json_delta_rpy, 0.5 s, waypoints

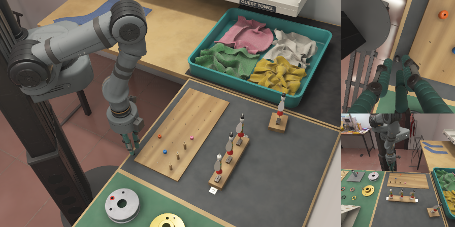R 208 -182 844, 0 -1 -100, 98 19 0, 21. Base. Camera 185 -996 1908, 14 64 -75, 95 -31 -9

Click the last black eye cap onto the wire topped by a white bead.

{"arm": {"position": {"x": -1.8, "y": 4.1, "z": -20.0}, "rotation": {"roll": 0.2, "pitch": 0.1, "yaw": 0.1}}}
